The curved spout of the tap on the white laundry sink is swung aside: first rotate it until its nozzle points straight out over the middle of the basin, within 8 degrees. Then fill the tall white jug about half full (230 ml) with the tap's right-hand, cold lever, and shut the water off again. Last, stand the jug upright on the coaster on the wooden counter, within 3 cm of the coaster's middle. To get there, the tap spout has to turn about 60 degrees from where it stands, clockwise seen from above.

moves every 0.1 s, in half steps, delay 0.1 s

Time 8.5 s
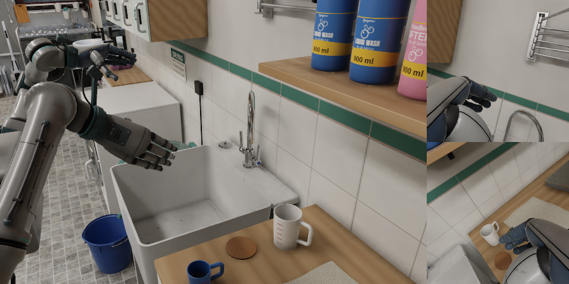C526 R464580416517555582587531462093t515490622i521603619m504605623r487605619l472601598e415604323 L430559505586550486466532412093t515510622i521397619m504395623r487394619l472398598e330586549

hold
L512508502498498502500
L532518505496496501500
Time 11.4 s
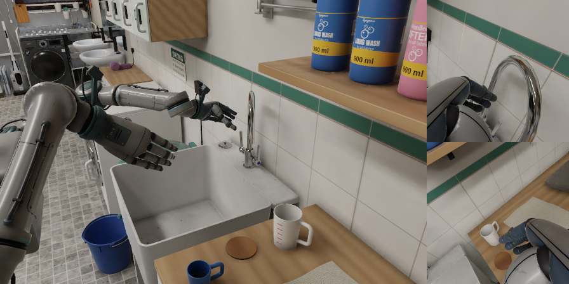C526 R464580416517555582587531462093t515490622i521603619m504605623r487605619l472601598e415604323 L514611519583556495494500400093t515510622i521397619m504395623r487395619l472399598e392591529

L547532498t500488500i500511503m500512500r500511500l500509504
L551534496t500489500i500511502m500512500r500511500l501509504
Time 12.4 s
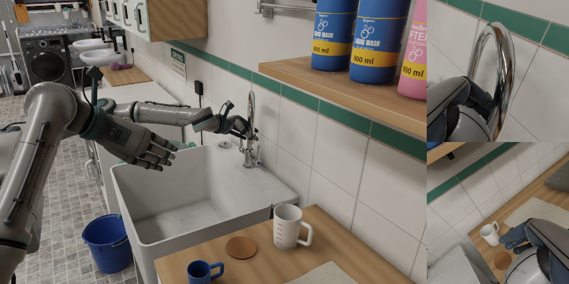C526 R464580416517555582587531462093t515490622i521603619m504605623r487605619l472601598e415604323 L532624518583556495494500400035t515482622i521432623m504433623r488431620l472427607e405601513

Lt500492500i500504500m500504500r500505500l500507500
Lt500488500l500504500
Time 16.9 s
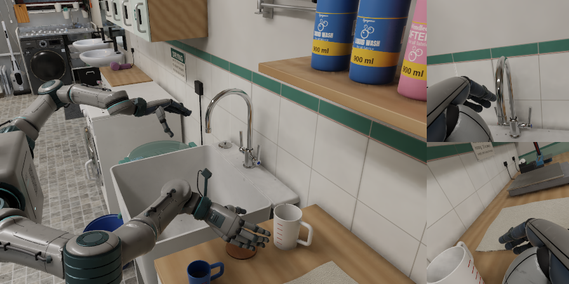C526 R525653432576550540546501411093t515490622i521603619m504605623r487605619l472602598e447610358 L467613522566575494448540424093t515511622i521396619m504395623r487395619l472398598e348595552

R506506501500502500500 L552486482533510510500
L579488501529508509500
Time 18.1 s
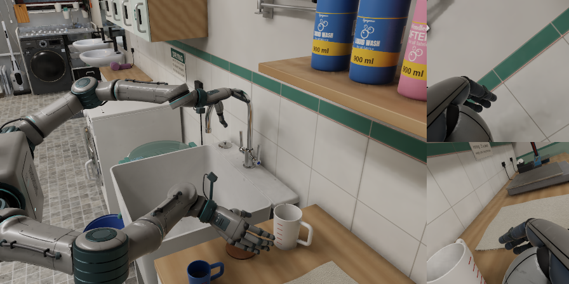C526 R527656432577550539545500410093t515490622i521603619m504605623r487605619l472602598e448611361 L518607528556579527430562463093t515511622i521396619m504395623r487395619l472398598e389589530

L506500503
hold
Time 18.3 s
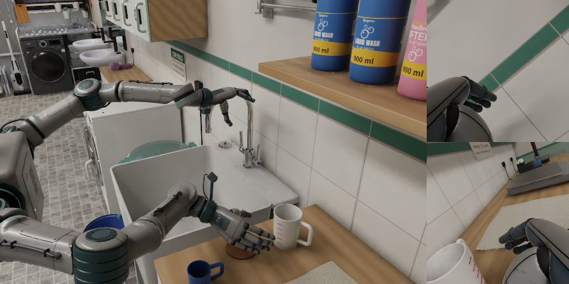C526 R528656432577550539545500411093t515490622i521603619m504605623r487605619l472602598e448611361 L521606528556578528430563466093t515511622i521396619m504395623r487395619l472398598e391589528

hold
R519508509
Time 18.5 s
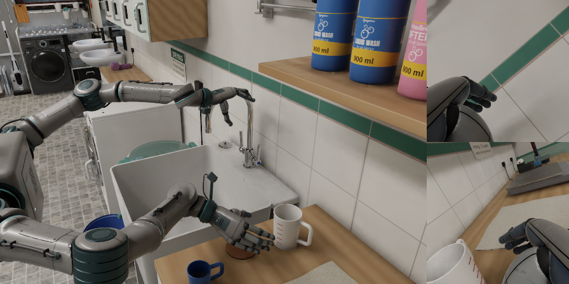C526 R527656432577550539545500411093t515490622i521603619m504605623r487605619l472602598e448611361 L521606529556578528430563466093t515511622i521396619m504395623r487395619l472398598e391589528

R539516519
R551520525
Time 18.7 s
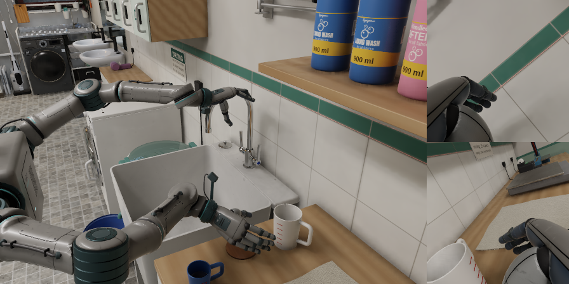C526 R529657433577550539545500411093t515490622i521603619m504605623r487605619l472602598e449612362 L521606529557577528431563466093t515511622i521396619m504395623r487395619l472398598e391590529

R556520528e513524545 Le500500500
R556514528e512524549
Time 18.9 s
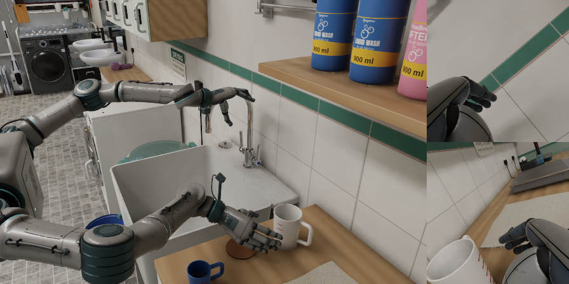C526 R535659436577550539545500411093t515490622i521603619m504605623r487605619l472602598e450613367 L521606529557577528431563466093t515511622i521396619m504395623r487395619l472398598e391589529

R555508525e508520546
R547502522
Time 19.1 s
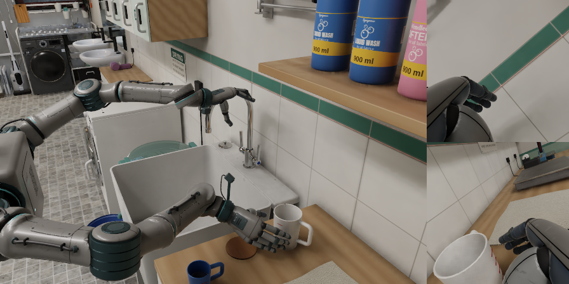C526 R539661438577550539545500410093t515490622i521603619m504605623r487605619l472602598e451616372 L521606529557577528431563466093t515511622i521396619m504395623r487395619l472398598e391590529

R534500518
R517500509
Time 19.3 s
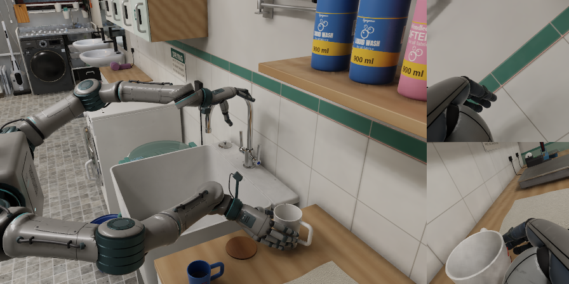C526 R546661441577550539545500411093t515490622i521603619m504605623r487605619l472602598e452618377 L521606529557577528431563466093t515511622i521396619m504395623r487395619l472398598e391590529

L500500500
R500498500
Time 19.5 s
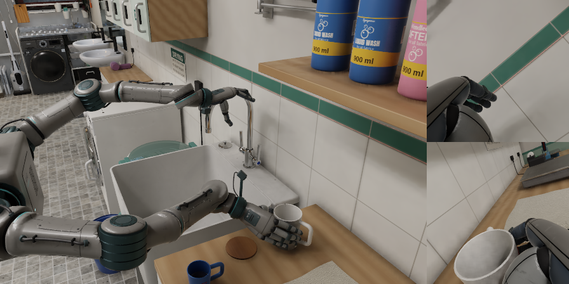C526 R548661442577550539545500411093t515490622i521603619m504605623r487605619l472602598e452618379 L521606529557577528431563466093t515511622i521396619m504395623r487395619l472398598e391590529

hold
hold
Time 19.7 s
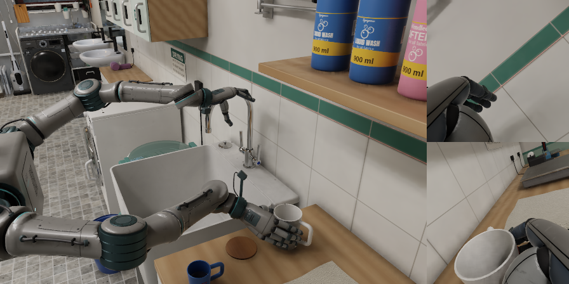C526 R548661442577550539545500411093t515490622i521603619m504605623r487605619l472602598e452618379 L521606529557577528431563466093t515511622i521396619m504395623r487395619l472398598e391590528

hold
Rt500512500i500489503m500488500r500488500l500492504
hold
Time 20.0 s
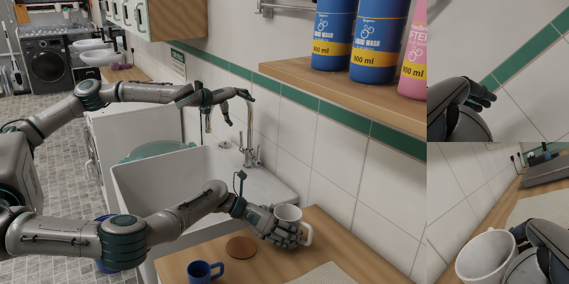C526 R548661443577550539545500411093t515490622i521603619m504605623r487605619l472602598e452618379 L521606529557577528431563466093t515511622i521396619m504395623r487395619l472398598e391590528

Rt500511500i500490503m500489500r500489499l500492504
Rt500511500i500491502m500489500r500490499l501493503
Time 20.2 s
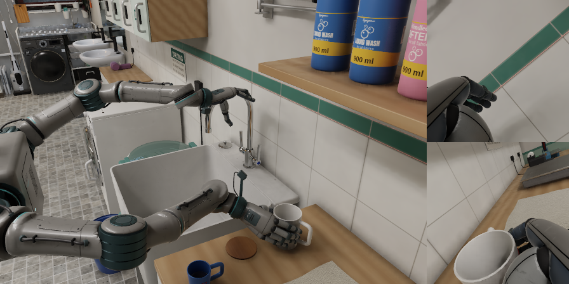C526 R548661442577550539545500411088t515496622i521599621m504599623r488599620l472598600e452618379 L521606529557577528431563466093t515511622i521396619m504395623r487395619l472398598e391590528

Rt500511500m500488500r500489500l501493503
Rt500504500i500499500m500500499r500497500l500497501
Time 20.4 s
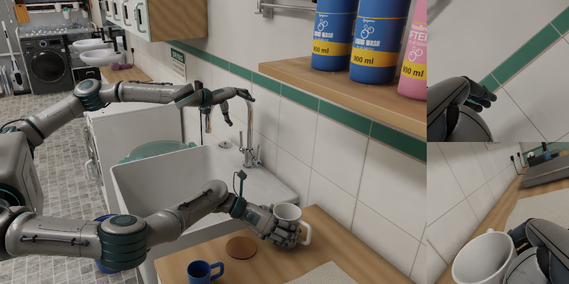C526 R548661442577550539545500411076t515502622i521593622m504591623r488591619l472592603e452618379 L521606529557577528431563466093t515511622i521396619m504395623r487395619l472398598e391590528

Rt501517500i500494501m500501500
Rt502529498i499488502m500498500
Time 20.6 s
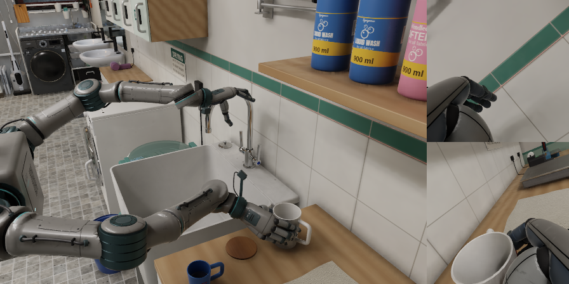C526 R548661442577550539545500411073t515502622i521592622m504588623r488585619l472588605e452618379 L521606529557577528431563466093t515511622i521396619m504395623r487395619l472398598e391590528

Rt502532497i499484502m500493500
Rt502532495i499481501m500490499r500499500l500499500
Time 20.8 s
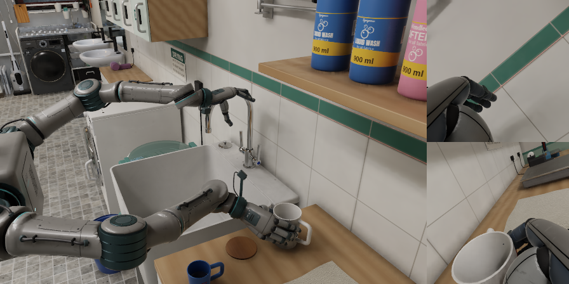C526 R548661442577550539545500411072t515504622i521592622m504590623r488588619l472589604e452618379 L521606529557577528431563466093t515511622i521396619m504395623r487395619l472398598e391590528

Rt502533494i500481501r500497500l500497501
hold
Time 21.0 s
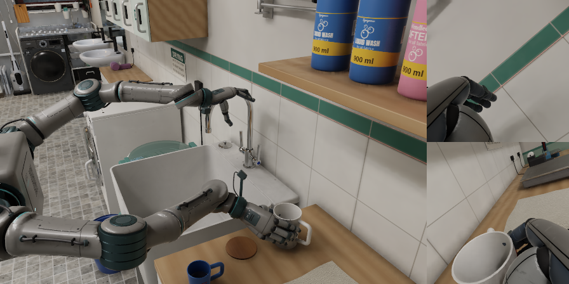C526 R548661442577550539545500411071t515504623i521592622m504589623r488588619l472589604e452618379 L521606529557577528431563466093t515511622i521396619m504395623r487395619l472398598e391590528

hold
R500484500
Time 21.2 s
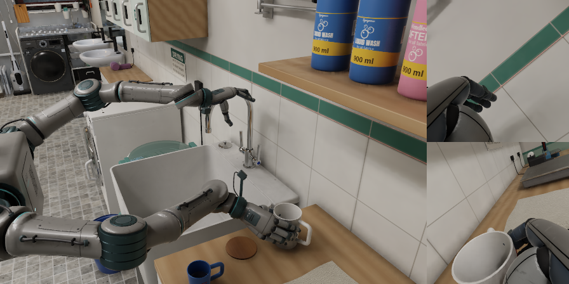C526 R548661442577550539545500411070t515505622i521591622m504589623r488587619l472587605e452618379 L521606529557577528431563466093t515511622i521396619m504395623r487395619l472398598e391590528

R498464502r500495500
R491446515500496500500
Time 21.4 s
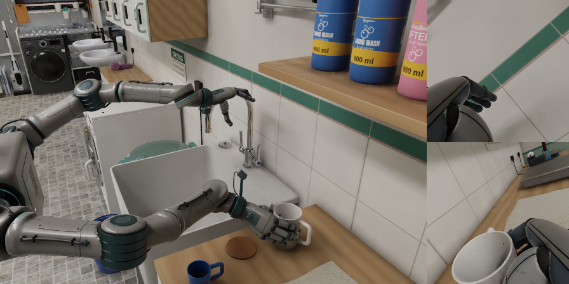C526 R548660442577550539545500411070t515505622i521591622m504589623r488586619l472586605e452618379 L521606529557577528431563466093t515511622i521396619m504395623r487395619l472398598e391590528

R480440533500494500500
R469446554498490500500
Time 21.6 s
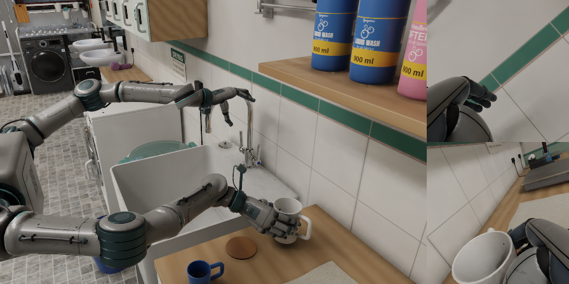C526 R548654444577550540546500411070t515505623i521591622m504589623r487586619l472586605e452615378 L521606529557577528431563466093t515511622i521396619m504395623r487395619l472398598e391590528

R459458574498486500500
R454480583500484500500
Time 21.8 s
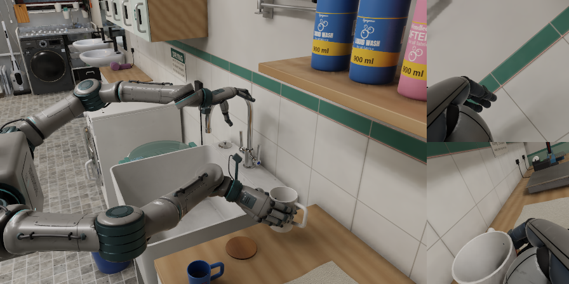C526 R544648449576550542549500413070t515505623i521591622m504589623r487586619l472586605e452612379 L521606529557577528431563466093t515511622i521396619m504395623r487395619l472398598e391590528

R453500587500484502500e502502537
R451510587500484502500e502512539
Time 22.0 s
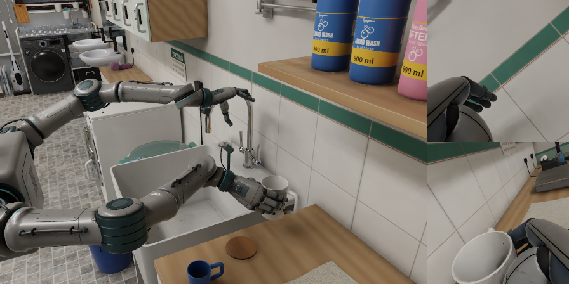C526 R539645459573550546554500416070t515505623i521591622m504589623r487585619l472586605e453610383 L521606529557577528431563466093t515511622i521396619m504395623r487395619l472398598e391590528

R451508587500484500500t500532494m500490499
R451508589500484500500
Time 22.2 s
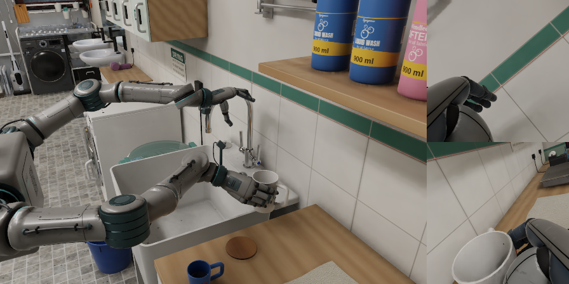C526 R534647468570551550559500419070t515505623i521591622m504589623r487585619l472586605e453611387 L521606529557577528431563466093t515511622i521396619m504395623r487395619l472398598e391590528

R451510587500484500500
R449510587500482500500
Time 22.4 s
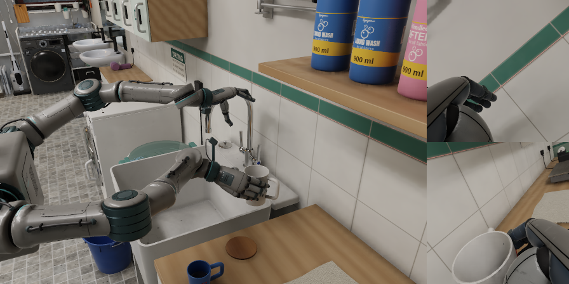C526 R528647478566551555563500423070t515505623i521591622m504589623r487586619l472586605e452611392 L521606529557577528431563466093t515511622i521396619m504395623r487395619l472398598e391590528

R449510589498482502500
R451510587498484502500e490514557
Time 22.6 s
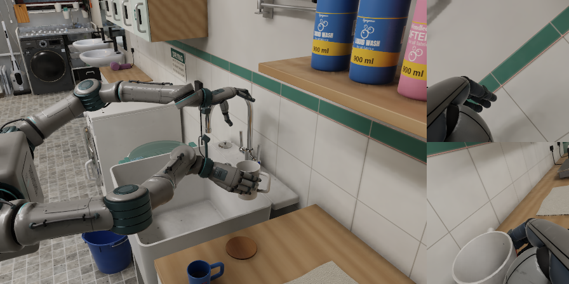C526 R523649488563551559568500427070t515505623i521591622m504589623r487586619l472586605e452612398 L521606529557577528431563466093t515511622i521396619m504395623r487395619l472398598e391590528

R451514589500484500500
R451520587500484500500
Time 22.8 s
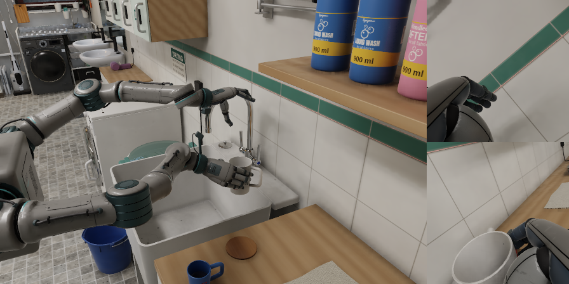C526 R517650498559552562573499431070t515505623i521591622m504589623r487586619l472586605e451613404 L521606529557577528431563466093t515511622i521396619m504395623r487395619l472398598e391589529

R451524585500484500500
R452532583500484502500
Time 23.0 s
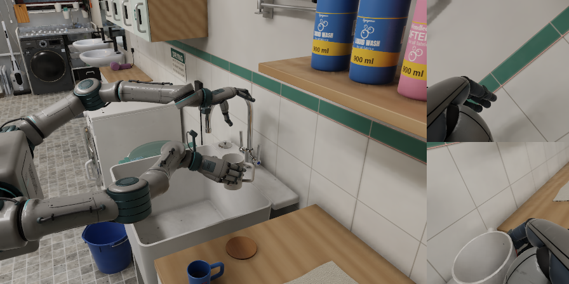C526 R512652508555552565577499436070t515505623i521591622m504589623r487586619l472586605e449615410 L521606529557577528431563466093t515511622i521396619m504395623r487395619l472398598e391589529

R454538581500484502500
R454542579500484500500
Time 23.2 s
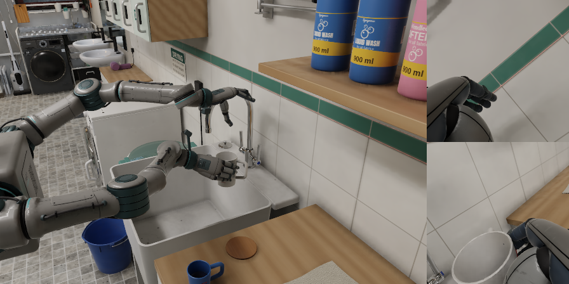C526 R506655517551553568580500441070t515505623i521591622m504589623r487586619l472586605e446617417 L521606529557577528431563466093t515511622i521396619m504395623r487395619l472398598e391589529

R456546578500486500500e460540556
R460544568500488500500e459540552
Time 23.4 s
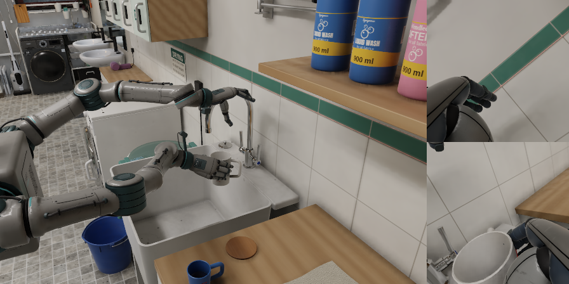C526 R501660526546553571584500445070t515505623i521591622m504589623r487586619l472586605e442620423 L521606529557577528431563466093t515511622i521396619m504395623r487395619l472398598e391589529

R466538559500490500500
R474528544500492500500
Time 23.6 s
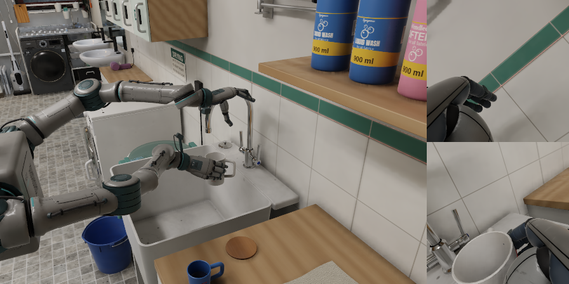C526 R496665534543553573586500449070t514505623i521591622m504589623r487586619l472586605e437625429 L521606529557577528431563466093t515511622i521396619m504395623r487395619l472398598e391589529

R483520532500494500500
R491510515500496500500
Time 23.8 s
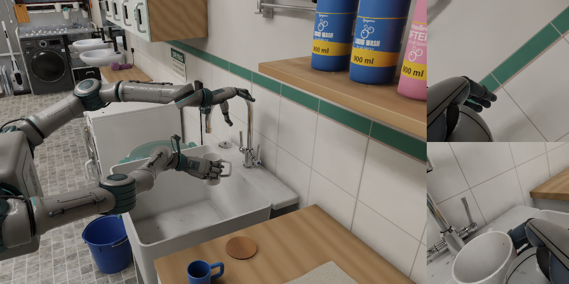C526 R493669539540554574588500452070t514505623i521591622m504589623r487586619l472586605e433627434 L521606529557577528431563466093t515511622i521396619m504395623r487395619l472398598e391589529

hold
R500500500
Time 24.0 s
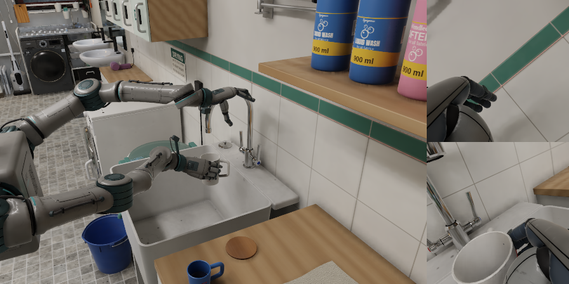C526 R492670542539554575589500454070t514505623i521591622m504589623r487586619l472586605e431628436 L521606529557577528431563466093t515511622i521396619m504395623r487395619l472398598e391589529

hold
hold
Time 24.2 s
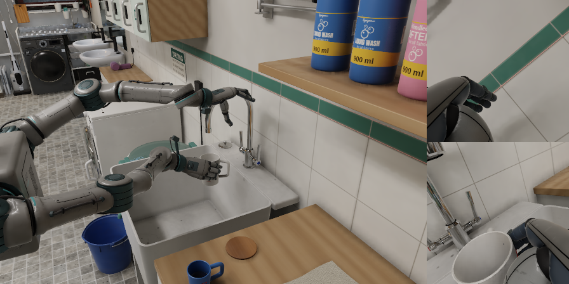C526 R492670542539554575589500454070t514505623i521591622m504589623r487586619l472586605e431628436 L521606529557577528431563466093t515511622i521396619m504395623r487395619l472398598e391589529

R500500500
R500508498e502510498 L500508500e500510498
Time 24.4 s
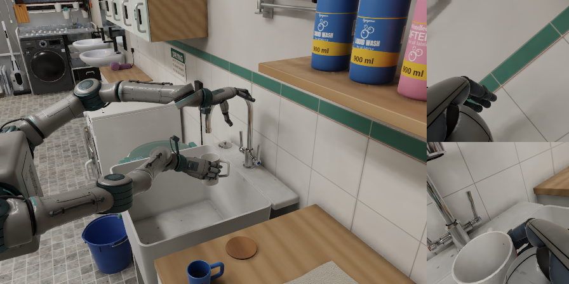C526 R492670542539554575589500454070t514505623i521591622m504589623r487586619l472586605e431628436 L521606529557577528431563466093t515511622i521396619m504395623r487395619l472398598e391589529

R500522498e502524498 L500524500e500524498
R500538500e500538500 L500538500e500538500
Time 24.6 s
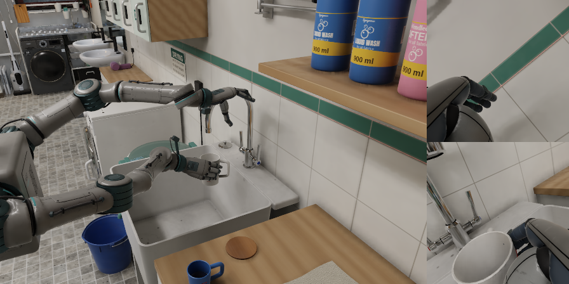C526 R492671542539554575589500454070t514505623i521591622m504589623r487586619l472586605e431629436 L521607529557577528431563466093t515511622i521396619m504395623r487395619l472398598e391590529

R502550500e498546502 L500550500e502546500
R500554500e496550501 L500556500e502548500
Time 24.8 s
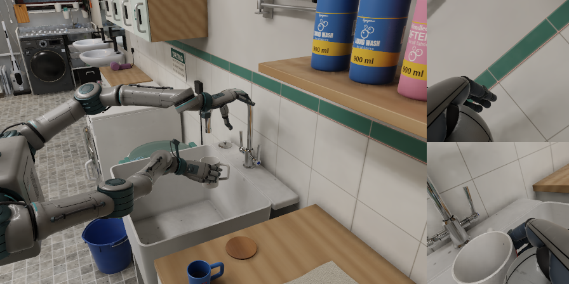C526 R492675541539554575589500454070t514505623i521591622m504589623r487586619l472586605e431633436 L521611529557577528431563466093t515511622i521396619m504395623r487395619l472398598e391594529

R500548500e498546502 L500550500e502544500
R500542500e498542502 L500542500e500542500
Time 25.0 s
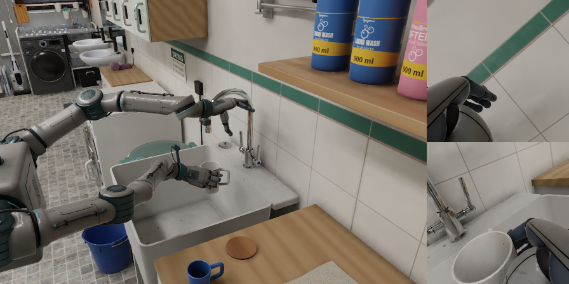C526 R492681541539554575589500454070t514505623i521591622m504589623r487586619l472586605e431639436 L521617529557578528430563466093t515511622i521396619m504395623r487395619l472398598e391599529

R500536500e500538500 L500536500e500540498
R498538500e500540500 L500538500e500542498
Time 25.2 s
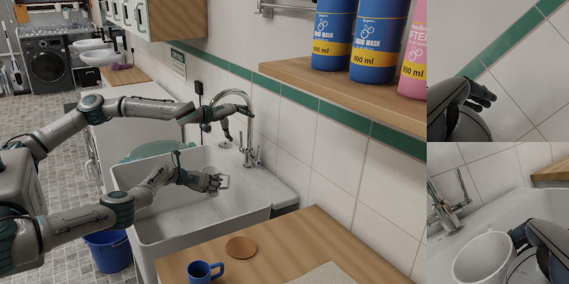C526 R492686542539554575589500454070t514505623i521591622m504589623r487586619l472586605e431643436 L521622529557577528431563466093t515511622i521396619m504395623r487395619l472398598e391604529

R500538500e500540500 L500538500e500542500
R500530500e502536498 L500530500e500538498
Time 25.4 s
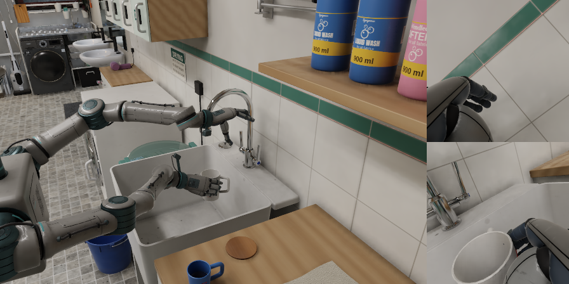C526 R492690542539554575589500454070t514505623i521591622m504589623r487586619l472586605e431648436 L521626529557577528431563466093t515511622i521396619m504395623r487395619l472398598e391608529

R500514500e504522499 L500516500e500522498
R500502500 Le500506498
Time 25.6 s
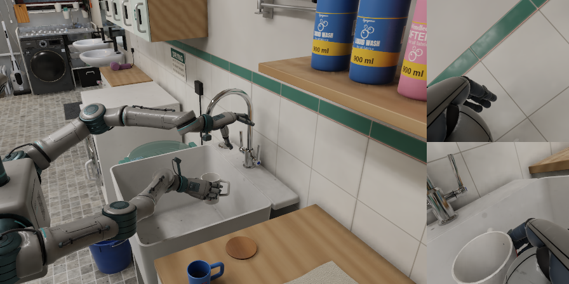C526 R492693542539554575589500454070t514505623i521591622m504589623r487586619l472586605e431652436 L521629529557577528431563466093t515511622i521396619m504395623r487395619l472398598e391613529

hold
hold
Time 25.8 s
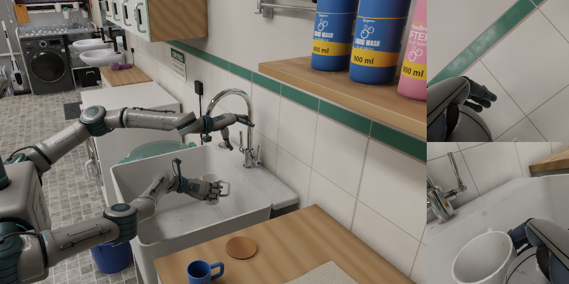C526 R492694542539554575589500454070t514505623i521591622m504589623r487586619l472586605e431652436 L521630529557577528431563466093t515511622i521396619m504395623r487395619l472398598e391613528

hold
L506518511503500496500t500496500i500503501m500504500r500503500l500502501
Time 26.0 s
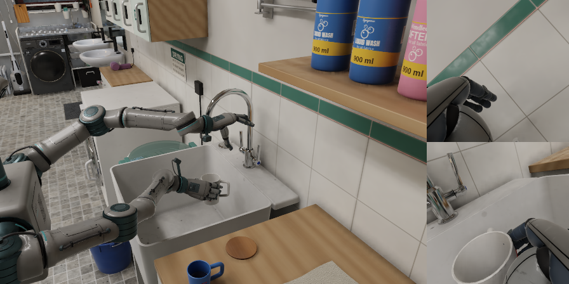C526 R492694542539554575589500454070t514505623i521591622m504589623r487586619l472586605e431653436 L521630529557577528431563466093t515511622i521396619m504395623r487395619l472398598e391613528

L512534522506500491500t500487500i500511503m500512500r500512500l500509504
L517550531506498487500m500512500r500512500l500508504
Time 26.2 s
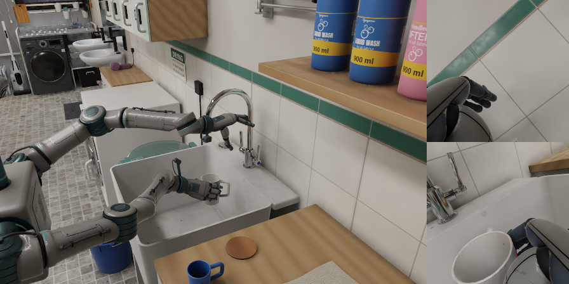C526 R492694542539554575589500454070t514505623i521591622m504589623r487586619l472586605e431653436 L522631530557577529431564466093t515510622i521397619m504396623r488395619l472399598e392614529

L520558536507498485500t500490499i500509502m500512500r500511500
L526558539507500483500t500490499i500508501m500506500r500510500l500503502
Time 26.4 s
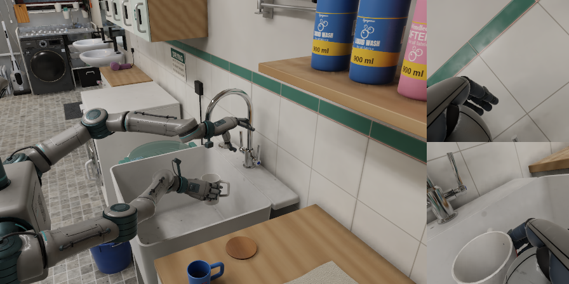C526 R492694542539554575589500454070t514505623i521591622m504589623r487586619l472586605e431653436 L523635532560574530433567467085t515503623i521402621m504403623r488402620l472403601e392618529

L530554538507500483500t500496500i500508501m500505500r500504500l500505502
L535544530507500485500t500497500m500505500r500504500l500506502
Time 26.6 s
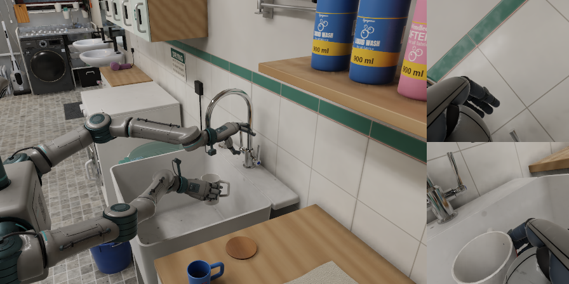C526 R492694542539554575589500454070t514505623i521591622m504589623r487586619l472586605e431653436 L527642537565569533439573469071t515496622i521409622m504410623r488410620l472407602e394623530

L541532523506500487500t500499500r500502500l500502501
L545522522506500491500t500498500
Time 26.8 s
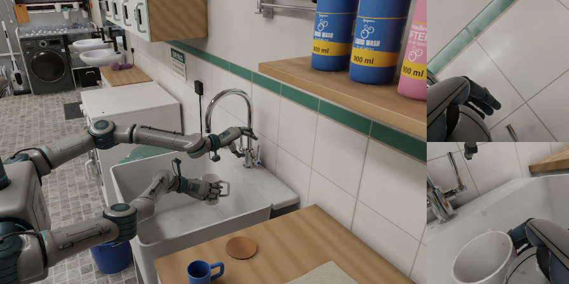C526 R492694542539554575589500454070t514505623i521591622m504589623r487586619l472586605e431653436 L530648541569564535443577471065t515493622i521414623m504412623r488412620l472410604e397628528

L547516520t500498500l501500500
L534514516500500502500i500502500m500501500l501503501
